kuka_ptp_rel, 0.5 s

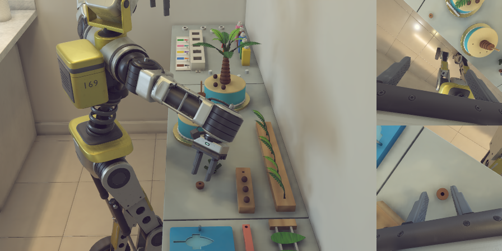R joints 74 73 -111 128 -100 87 -143, 192 -317 58, -45 -16 -88, -34 94 0, 45. L joints -15 132 45 111 -43 94 -134, 327 237 435, 0 0 -100, 0 -100 0, 110. Torso joints 453. Base. Camera -407 -1336 1001, 40 74 -54, 88 -48 -1

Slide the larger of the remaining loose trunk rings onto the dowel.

R: PTP_REL {A1 -4.67, A2 -3.45, A3 -1.73, A4 -4.12, A5 -4.01, A6 -5.06, A7 1.16}
L: PTP_REL {A1 0.03, A2 -0.05, A3 -0.01, A4 0.04, A5 -0.02, A6 0.01, A7 0.01}
